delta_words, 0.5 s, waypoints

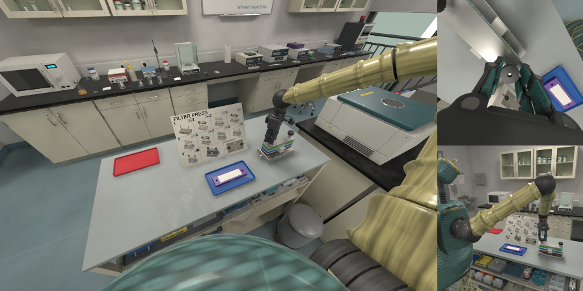R 289 535 613, 2 100 0, -58 1 -81, 33. Base. Head -14 44. Camera 687, 0 69 72, 100 0 0

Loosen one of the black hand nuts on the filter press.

R left 1 down 1 away 1 tipnear 1 ccw 62 close 33 B500500500
